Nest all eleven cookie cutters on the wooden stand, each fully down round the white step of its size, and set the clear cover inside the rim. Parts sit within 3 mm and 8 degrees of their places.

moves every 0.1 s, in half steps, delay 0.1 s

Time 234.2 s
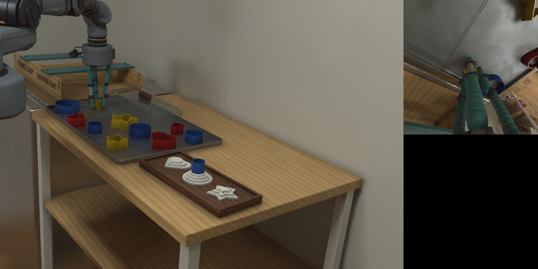C520 R421633669501600501545500411030e408542614

hold
R500500500500500500492
R502490499
R502470499
R513458483500498500500
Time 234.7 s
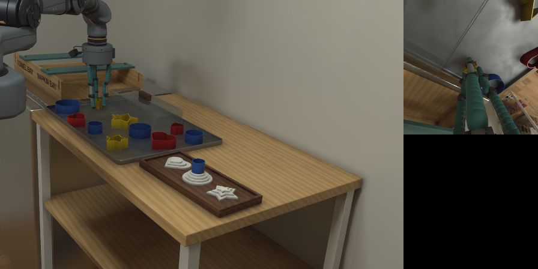C520 R421630670501600502545501411029e408539613

R529460455498496501500
R544468434498494501500
R553478420498494501504
R557488412498492501500
R558494409498492501500
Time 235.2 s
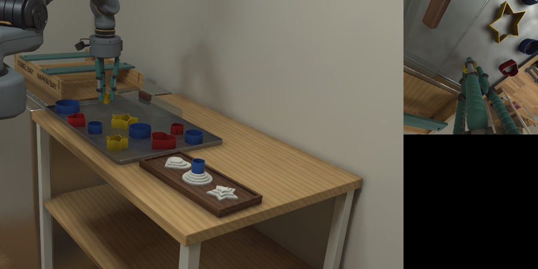C520 R433623652501600502550501413029e418515604

R556494410497492500500
R559494411497492500500
R557494412496492501500
R559494411497492502500e554470449
R559494414498492501500e553472447
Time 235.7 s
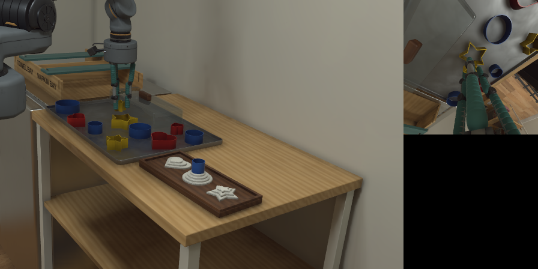C520 R448621628501600502556501417029e431503591

R559494414498492501500
R559494414498492501500
R557496412498492501500
R559494414499492498500
R559494414499492498500
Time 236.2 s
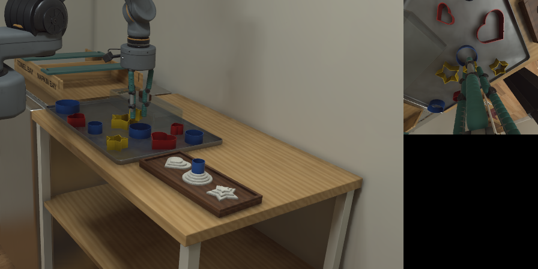C520 R464620604501600502563501422029e444497576

R559494414498492501500
R559494414498492501500
R559494414498492501500
R559494414500492500500
R559494414500492500500
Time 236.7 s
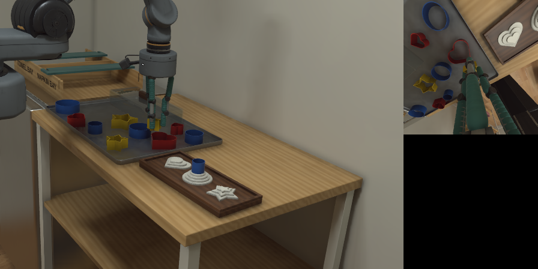C520 R480618580501600502569501428029e456493559

R559494414500492500500
R559494414497492500500
R560494415497492500500
R560492415500492500500
R559494414500492500500
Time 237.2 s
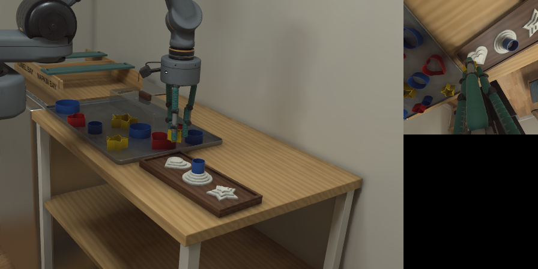C520 R496616556500600502575501433029e466493541

R559494414500492500500
R559494414499492498500
R560494415499492498500
R559494414500492500500
R559498414500492500500
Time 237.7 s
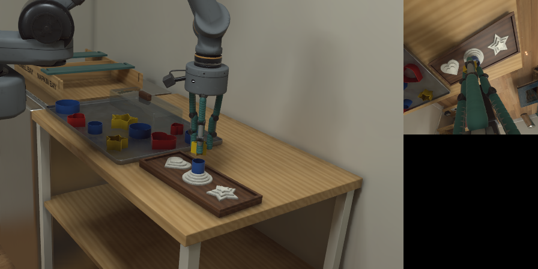C520 R511614532500600502580501440029e474495523

R560506415499492498500
R554520424499492498500
R539536445
R523542466500496497500
R509532486
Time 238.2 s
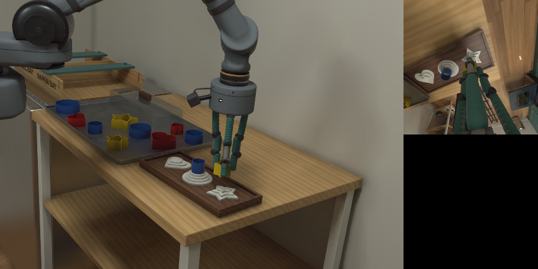C520 R523621514500600502583501445029e483504510

R502520496
R500512500
R500508500
hold
R500500500
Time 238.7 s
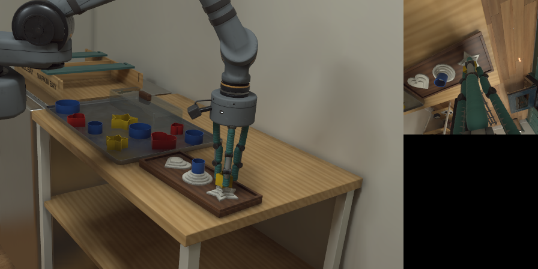C520 R523624514501600502583500445029e484506510

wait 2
R501508502500498503500
R501514502498496504500
R500516500
R500514500
R500510500
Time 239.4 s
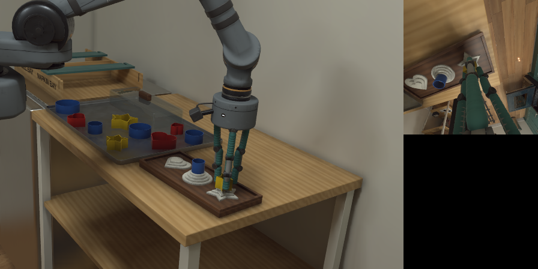C520 R524627514499600501584501446029e486508511

R500508500
hold
hold
R500506500498500501516
hold
